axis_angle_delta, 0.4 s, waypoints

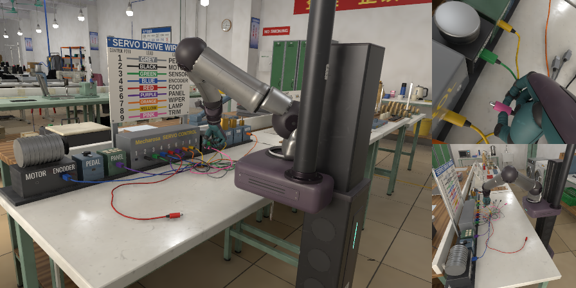R 517 -141 47, 19 36 -91, -5 -93 -37, 2, tips 18 34 106, 18 57 108, 7 45 63, -10 43 56, -22 42 51. Base. Camera -340 811 403, 63 -74 -25, -75 -66 4

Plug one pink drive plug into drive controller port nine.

position: 4.8 -0.1 -0.7; rotation: -0.04 -1.00 0.00 1.4; gripper: 0.1; thumb: 0.1 0.6 -0.3; index: 0.2 -0.8 -0.4; middle: 0.0 0.0 0.0; ring: 0.0 0.0 0.0; little: 0.0 0.0 0.0
base: 0.0 0.0 0.0
